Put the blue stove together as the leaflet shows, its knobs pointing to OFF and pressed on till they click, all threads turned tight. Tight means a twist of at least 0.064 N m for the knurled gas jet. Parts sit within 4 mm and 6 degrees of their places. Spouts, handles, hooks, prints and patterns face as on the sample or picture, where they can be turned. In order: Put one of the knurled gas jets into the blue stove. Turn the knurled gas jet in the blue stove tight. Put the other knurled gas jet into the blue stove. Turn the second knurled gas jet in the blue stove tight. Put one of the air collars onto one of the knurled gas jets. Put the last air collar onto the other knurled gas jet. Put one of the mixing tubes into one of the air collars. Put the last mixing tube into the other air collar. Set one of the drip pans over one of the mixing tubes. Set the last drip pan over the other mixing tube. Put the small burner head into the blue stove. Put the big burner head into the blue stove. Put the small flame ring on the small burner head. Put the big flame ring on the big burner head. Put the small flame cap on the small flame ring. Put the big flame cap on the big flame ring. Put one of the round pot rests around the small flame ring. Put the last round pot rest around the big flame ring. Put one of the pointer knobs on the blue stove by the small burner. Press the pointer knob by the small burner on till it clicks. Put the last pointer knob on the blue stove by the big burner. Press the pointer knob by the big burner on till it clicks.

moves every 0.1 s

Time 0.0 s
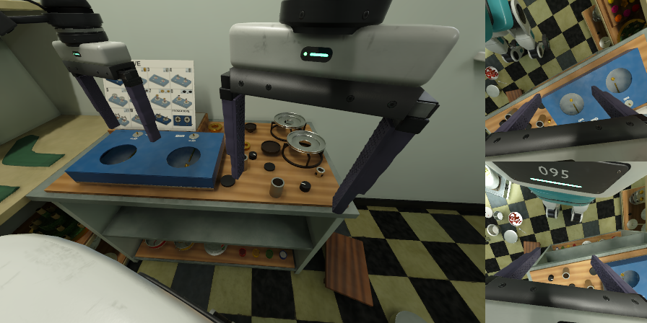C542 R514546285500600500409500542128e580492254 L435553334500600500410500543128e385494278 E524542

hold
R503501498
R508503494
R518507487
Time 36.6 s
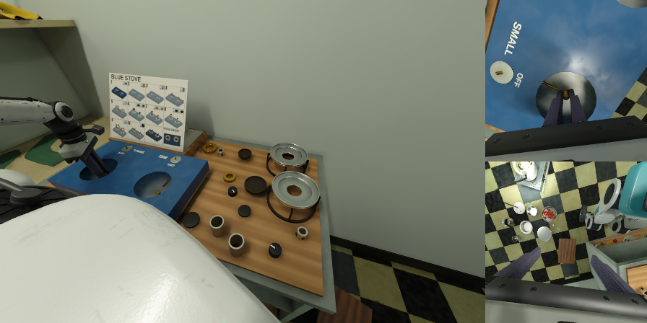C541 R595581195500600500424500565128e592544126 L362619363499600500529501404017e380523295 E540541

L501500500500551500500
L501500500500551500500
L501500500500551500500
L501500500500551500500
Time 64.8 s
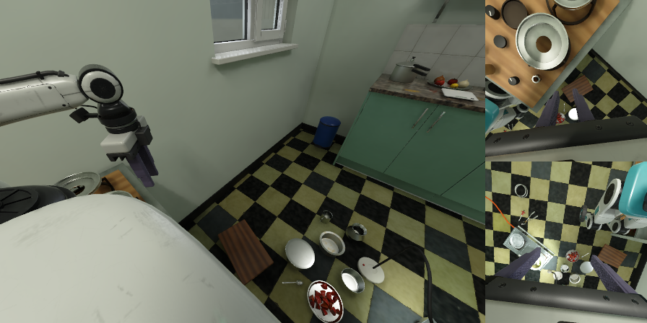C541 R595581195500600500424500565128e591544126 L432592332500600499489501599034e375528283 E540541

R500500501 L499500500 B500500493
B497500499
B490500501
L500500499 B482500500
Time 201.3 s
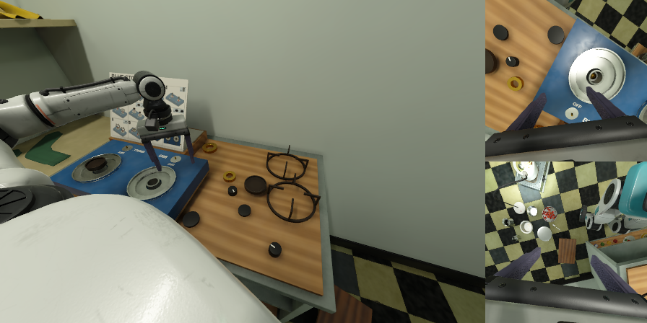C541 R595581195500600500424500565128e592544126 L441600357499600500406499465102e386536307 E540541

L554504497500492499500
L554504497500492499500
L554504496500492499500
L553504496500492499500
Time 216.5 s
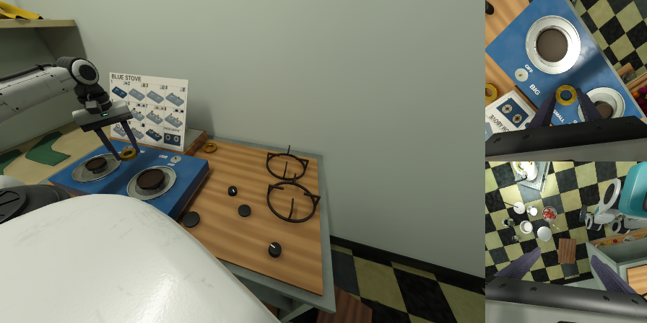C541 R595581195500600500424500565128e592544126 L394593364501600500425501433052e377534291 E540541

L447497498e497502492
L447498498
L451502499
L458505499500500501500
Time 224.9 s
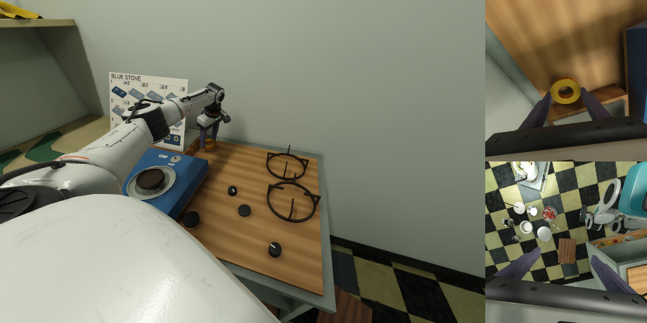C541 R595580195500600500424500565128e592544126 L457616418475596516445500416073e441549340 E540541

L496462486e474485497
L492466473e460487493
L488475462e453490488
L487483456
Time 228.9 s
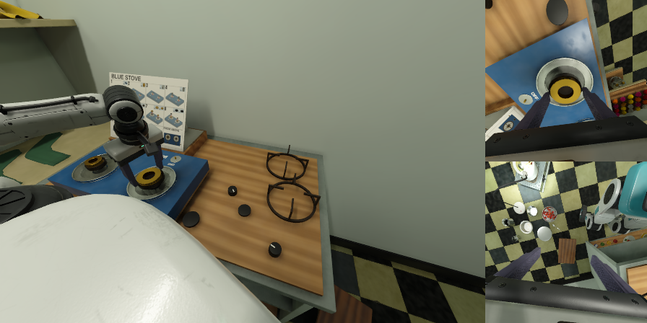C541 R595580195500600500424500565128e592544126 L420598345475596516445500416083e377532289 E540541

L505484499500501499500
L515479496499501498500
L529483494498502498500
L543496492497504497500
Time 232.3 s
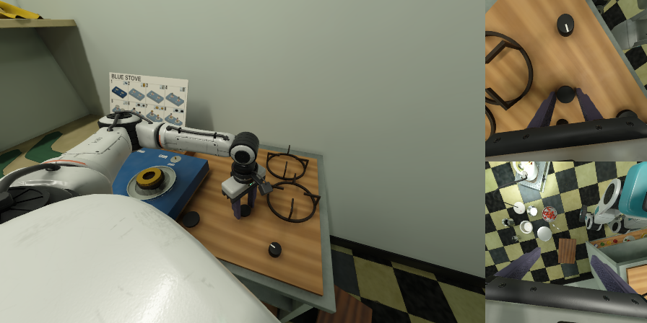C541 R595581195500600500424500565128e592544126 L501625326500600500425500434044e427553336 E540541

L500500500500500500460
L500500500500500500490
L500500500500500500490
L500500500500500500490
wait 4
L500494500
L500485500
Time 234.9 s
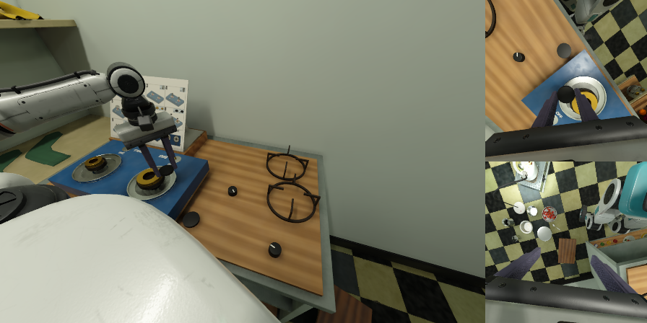C541 R595581195500600500424500565128e592544126 L436592343501600500425501434043e380535297 E540541

L449498513
L448497513
L448497513e494501481
L449497514
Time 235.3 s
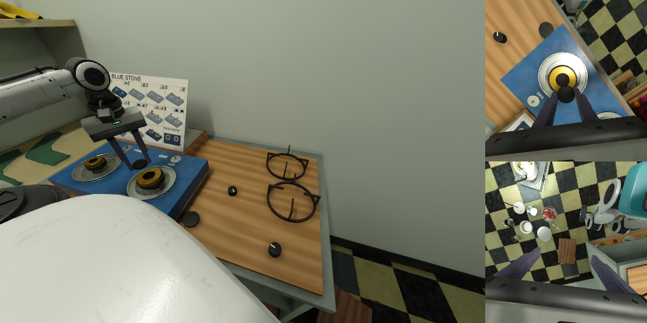C541 R595580195500600500424500565128e592543126 L413591349501600500425501434043e375533286 E540541

L449497514500500501500
L449497513
L449497513
L449497514
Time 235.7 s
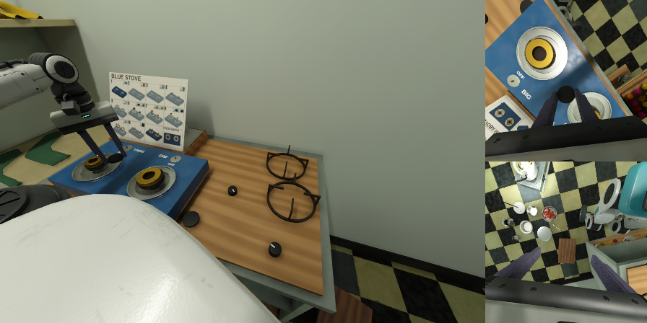C541 R595580195500600500424500565128e592544126 L390589356501600500425500434043e375532283 E540541

L449498514
L450500514e503501510
Re500499500 L453503513e503504513
L459505511
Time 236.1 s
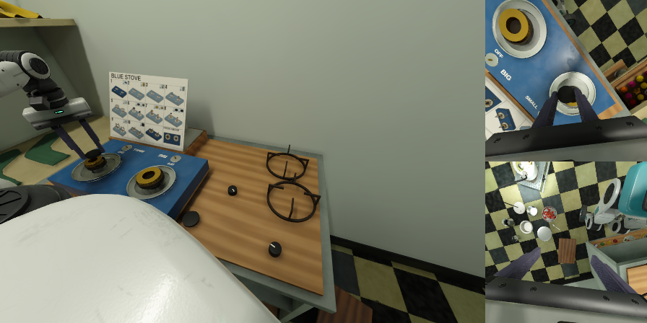C541 R595580195500600500424500565128e592544126 L370589361501600500425500434043e376533287 E540541

L473508508
L486509505
L495507503
L500505501
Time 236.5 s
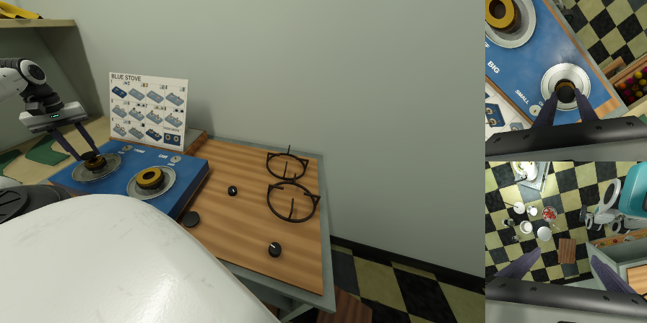C541 R595580195500600500424500565128e592544126 L362593363500600500425500434043e377533290 E540541

L501503500
hold
hold
L501502501
L501505500
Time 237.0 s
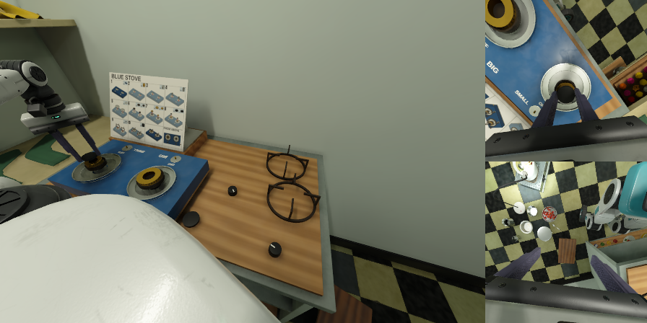C541 R595580195500600500424500565128e592544126 L362594363500600500425500434043e377534290 E540541

L501507500
L500506500
L500506500
L501505500
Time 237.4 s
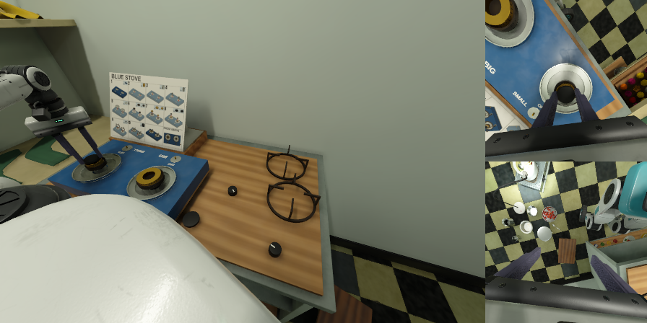C541 R595580195500600500424500565128e592544126 L362597363500600500425500434043e377534289 E540541

L501503500
L500501500
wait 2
L500501500500500500510
hold
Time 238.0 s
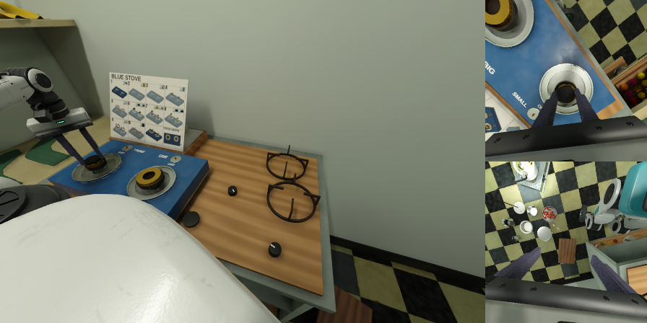C541 R595580195500600500424500565128e592544126 L363598363500600500425500434043e377534289 E540541

hold
hold
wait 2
L501497500
L502492499
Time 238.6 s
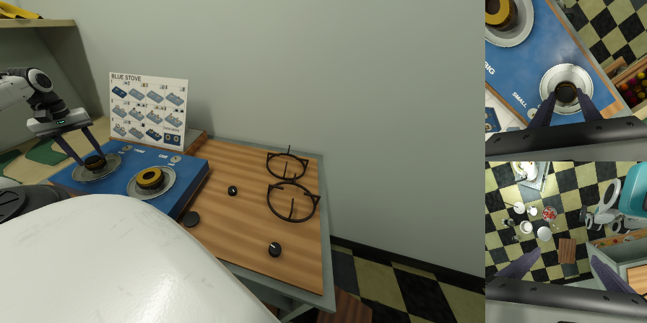C541 R595580195500600500424500565128e592544126 L363598363500600500425500434053e377534289 E540541

L510487495499498499500
L523484489498496499500
L534487484498495498500
L541492480497494497500
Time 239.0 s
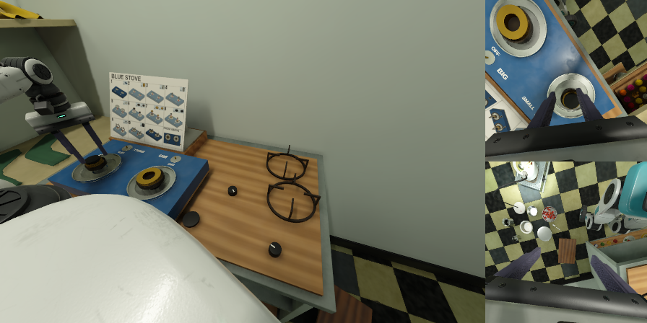C541 R595580195500600500424500565128e592544126 L372592359501600498429500430053e375533285 E540541

L546496478497493496518
L547500478497492496500e497502488
L547502478497492496500e497506489
L548502478497493496500
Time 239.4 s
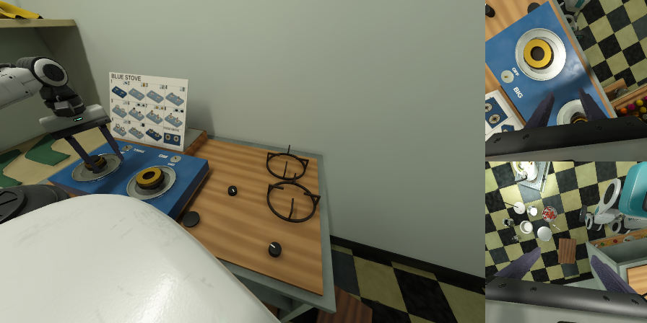C541 R595581195500600500424500565128e592544126 L392591349506600495437500422071e374534279 E540541

L548502479497493496500
L548503478497492495500
L548502478497492495500
L548502478497493495500e500505500
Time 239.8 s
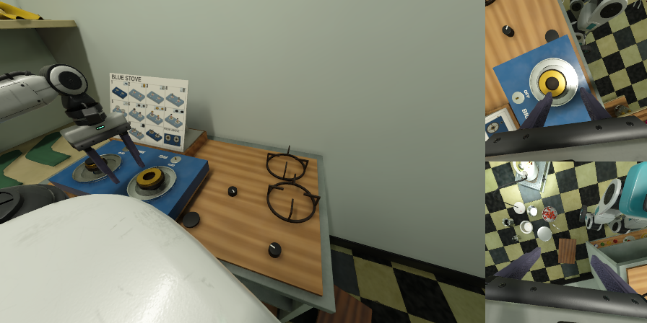C541 R595581195500600500424500565128e591544126 L413593339512599492446500416071e373534277 E540541

L548502479497493495500
L548502479498493495500
L548503479498493495500
L548504479498492495500e502503509
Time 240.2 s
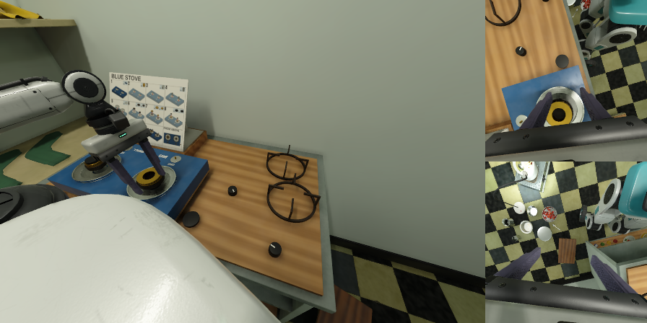C541 R595580195500600500424500565128e592544126 L432593330518598491455500411071e374534278 E540541

L548506480498492495500
L547509480498493495500
L541517482498494496500
L531530487499495496500e504501512
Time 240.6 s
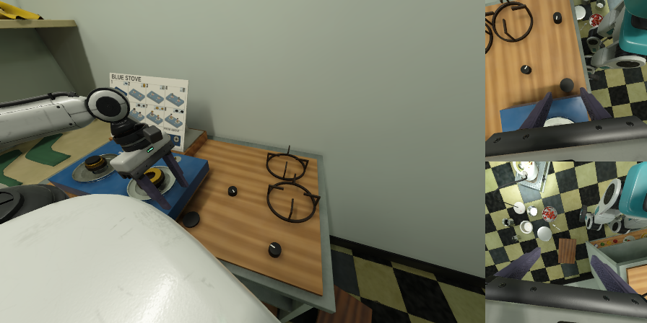C541 R595581195500600500424500565128e591544126 L454598320525596490466499406071e375535284 E540541

L520538492
L508539497
L501533500
L500523500
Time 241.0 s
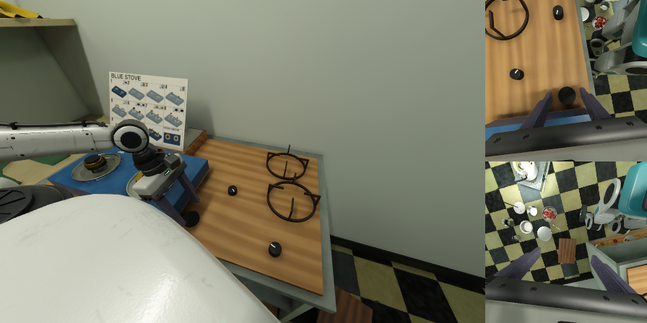C541 R595580195500600500424500565128e592543126 L459614318528596490468500405071e376533288 E540541

L500513500
L500507501
L500503501
L500501500
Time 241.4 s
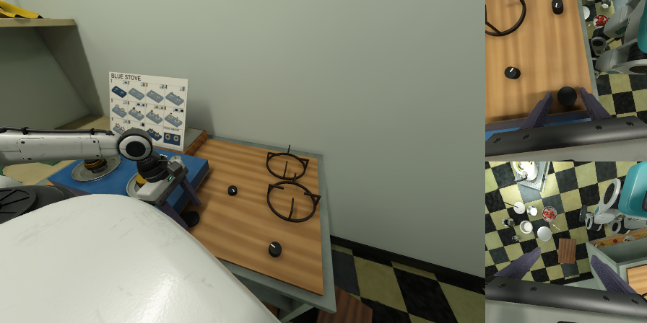C541 R595580195500600500424500565128e592543126 L459618318528596491468500405071e377533290 E540541

hold
hold
hold
L500505499
L501511499
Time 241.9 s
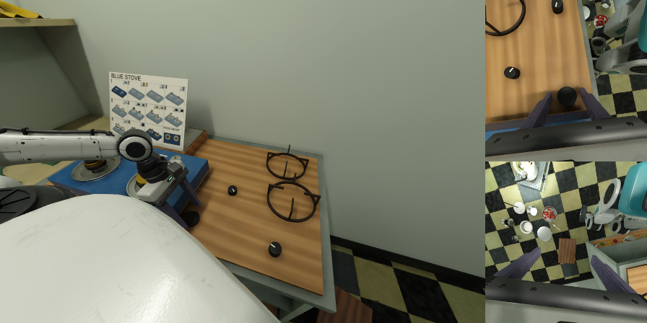C541 R595580195500600500424500565128e592543126 L459619318528596491468500405071e377533290 E540541

L501514499
L500513500
L500507500
hold
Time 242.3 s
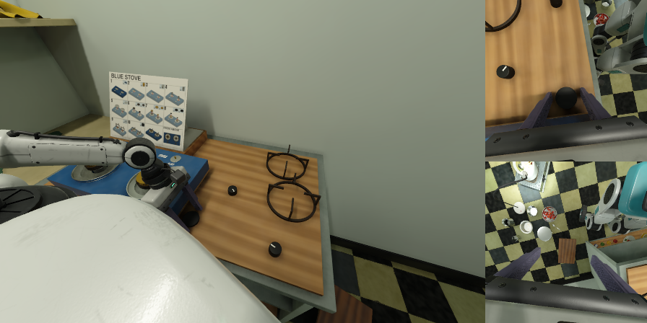C541 R595580195500600500424500565128e592543126 L460624317528596491468500405071e378533292 E540541

hold
L500500500500500500460
L500500500500500500460
L500500500500500500460
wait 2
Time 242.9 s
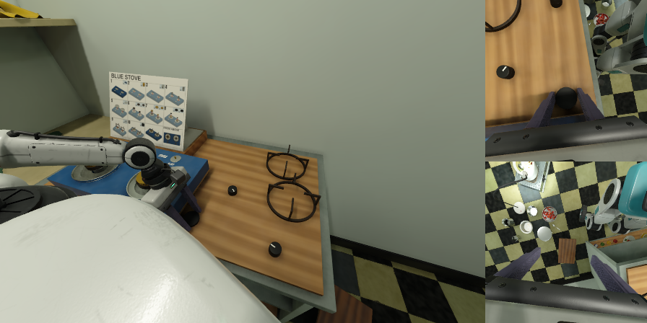C541 R595580195500600500424500565128e592543126 L460623317528596491468500405054e378533292 E540541

L500500500500500500460
L500500500500500500490
L500500500500500500490
L500500500500500500490
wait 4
L500494500e498504496
L500486500
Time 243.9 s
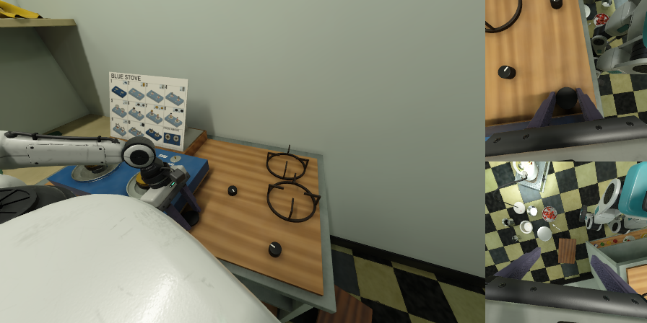C541 R595580195500600500424500565128e592544126 L460622317528596491468500405053e377533291 E540541

L500474500
L499464500
L498456502500499500500
L494453505499497500500e496506489
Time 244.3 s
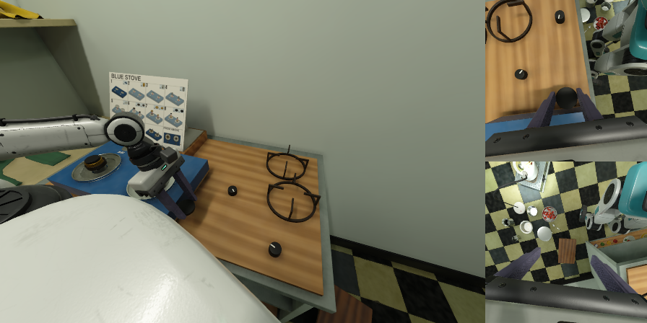C541 R595580195500600500424500565128e592544126 L459605318528596491469500405053e376533286 E540541

L483460512499492500500
L471470522500488500500
L463479527500485500500
L460485529500483500500
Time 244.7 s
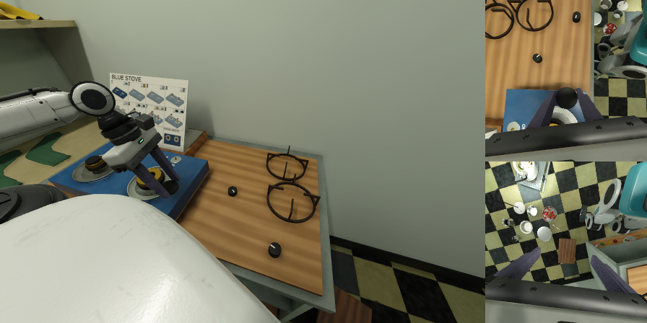C541 R595581195500600500424500565128e591544126 L445593328530595497489500401053e373535278 E540541

L459489530500483500500e498500485
L460491530500483501500e498502490
L462496528500484501500e499501494
L467500524500486501500
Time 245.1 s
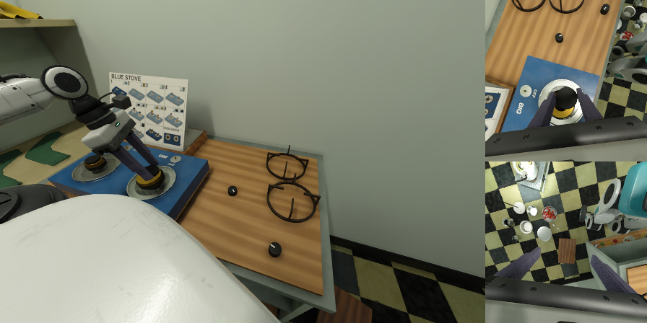C541 R595580195500600500424500565128e592544126 L428590341530595503514499401053e373535273 E540541

L478505515500491501500
L489508508501496501500
L497508503
L500505501500499500500
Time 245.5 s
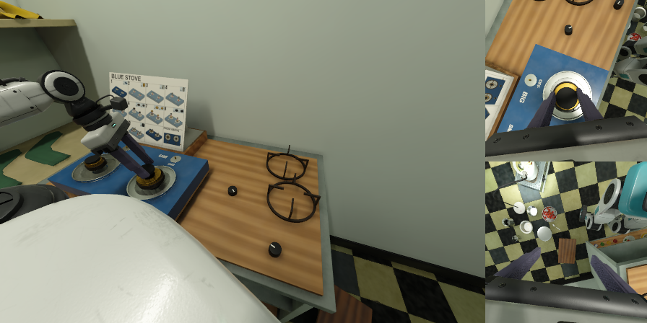C541 R595580195500600500424500565128e592544126 L424593344529596506520500402053e373534272 E540541

hold
hold
L500500500
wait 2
L501503500
L502506500
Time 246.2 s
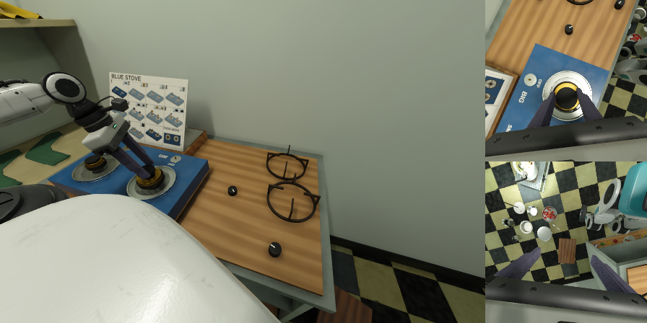C541 R595580195500600500424500565128e592544126 L424593344529596506520500402053e373534272 E540541

L501506500
L500506500
L500506500
L500505500
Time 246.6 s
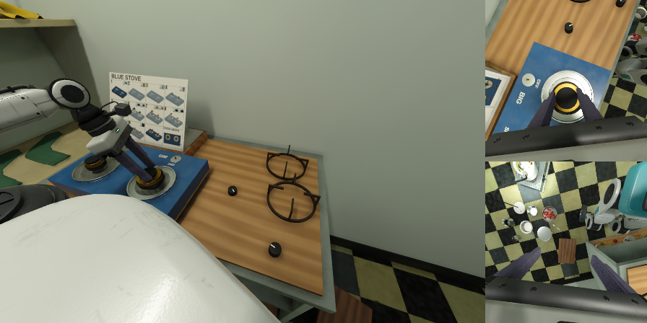C541 R595580195500600500424500565128e592544126 L424596344529596506520500402053e373534272 E540541

L500503500
hold
hold
L500501500500500500510
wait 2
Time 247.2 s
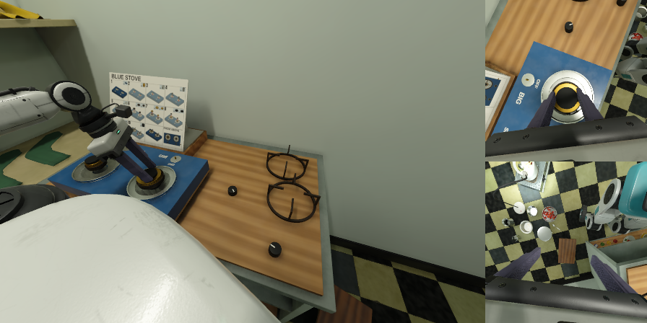C541 R595580195500600500424500565128e592544126 L424597344529596506520500402053e373534272 E540541

hold
hold
hold
L501497500
L502491500
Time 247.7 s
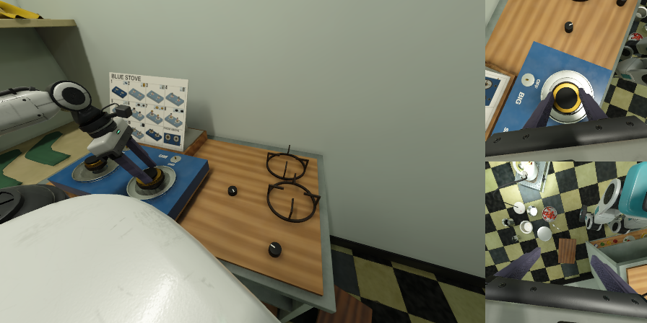C541 R595580195500600500424500565128e592544126 L424597344529596506520500402063e373534272 E540541

L511486500500502501500
L527484500500504502500e503500520
L541488500499506503500e505500531
L548496500499507504500e510500542
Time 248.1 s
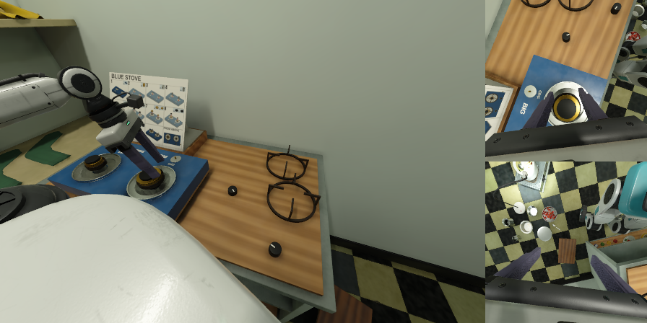C541 R595580195500600500424500565128e592544126 L435590344526596504515500401063e374533280 E540541

L551502499499508505461
L553505499500508504500
L552506499500507504500
L552507500500507504500
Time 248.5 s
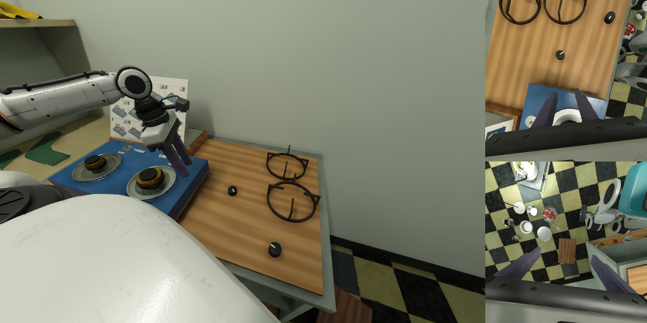C541 R595580195500600500424500565128e592544126 L458592343519598501503500400033e383535303 E540541

L552507500500508503500
L552507500500508503500
L552507500500508504500
L552507500501508504500e552512541
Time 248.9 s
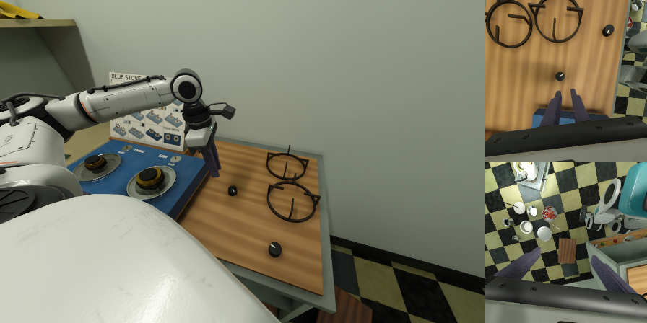C541 R595580195500600500424500565128e592544126 L482596343513599498491499400024e402540325 E540541

L553507500501508504500e554508535
L552507500501508504500
L552507500501508504500
L552508500502508503500
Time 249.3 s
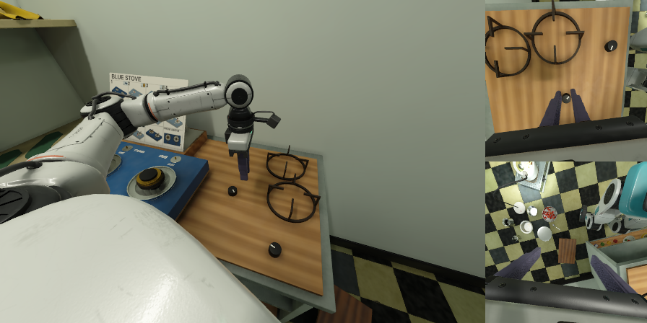C541 R595581195500600500424500565128e592544126 L502599343506600498480499402024e428544338 E540541

L549510500502507503500
L545513500501506503500
L534514500501505502500
L520513500501503501500
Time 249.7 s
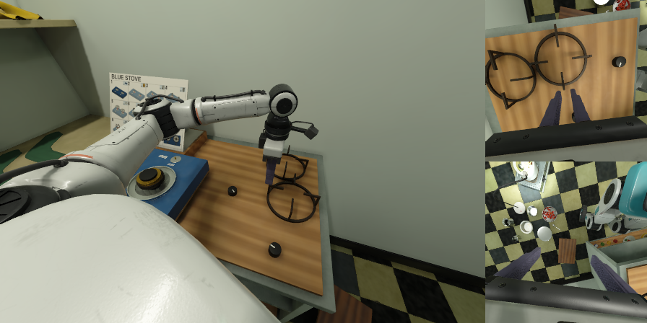C541 R595581195500600500424500565128e592544126 L523604343500600499470499405024e450547341 E540541

L508510500501502500500
L502506501
L501504500
L500502500
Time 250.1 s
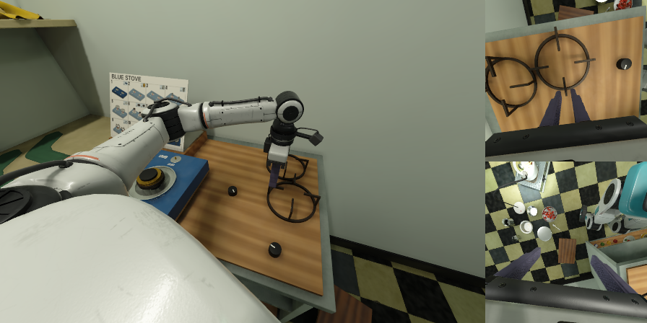C541 R595581195500600500424500565128e592544126 L527608343500600500468500405024e452549341 E540541

hold
hold
hold
L500504500e499499500
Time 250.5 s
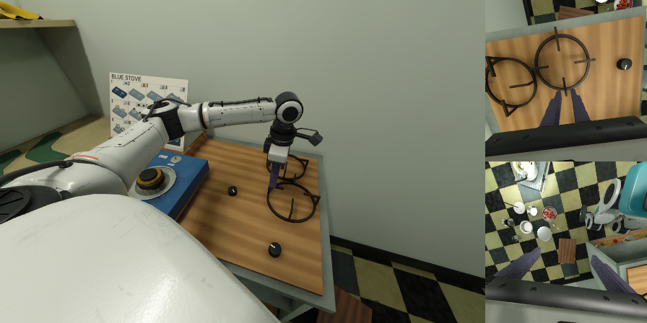C541 R595581195500600500424500565128e592544126 L527608343500600500468500405024e452549341 E540541

L500509500e499501500
L500515501e499503500
L500519501e499508499
L500515501e499507499
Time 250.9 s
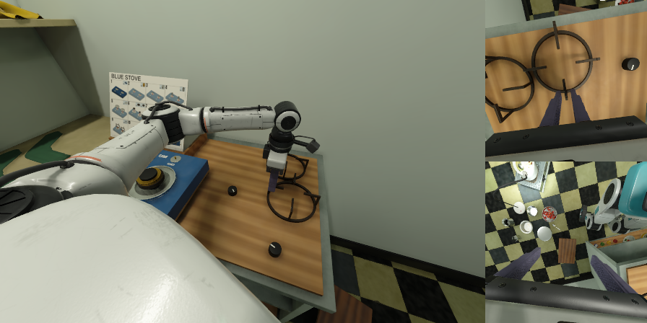C541 R595580195500600500424500565128e592544126 L526615343500600500468500405024e452550340 E540541

L500511500
hold
hold
L500500500500500500476
hold
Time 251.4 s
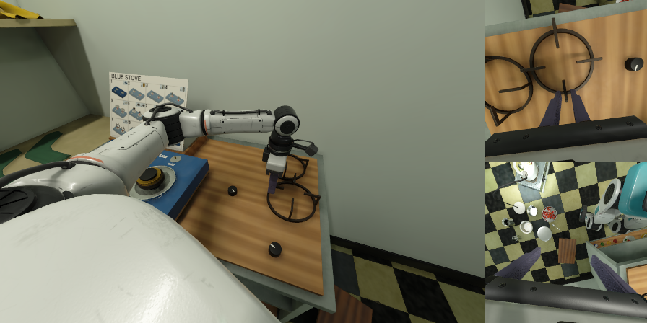C541 R595580195500600500424500565128e592544126 L526617343500600500468500405024e452551340 E540541

hold
hold
hold
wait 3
L501493500
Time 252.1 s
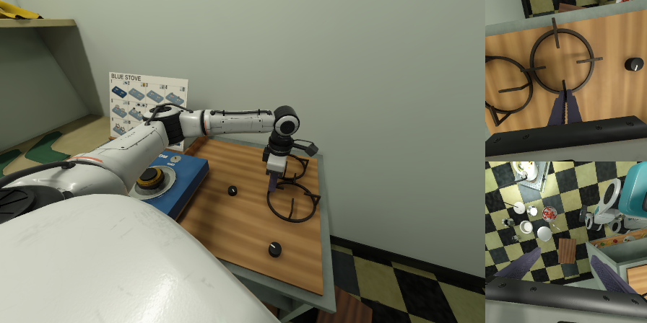C541 R595580195500600500424500565128e592544126 L526617343500600500468500405006e452551340 E540541

L501484500
L501470500
L500457500
L499449500
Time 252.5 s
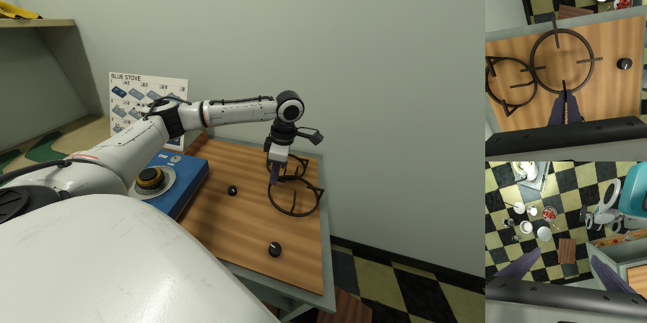C541 R595580195500600500424500565128e592544126 L526604343499600500468500405006e453546341 E540541

L495448501500501499500e498476502
Re500499501 L479458505500506499500e482478502
L462471509499510499500e462481498
Re499498499 L452483511499513499500e453486496
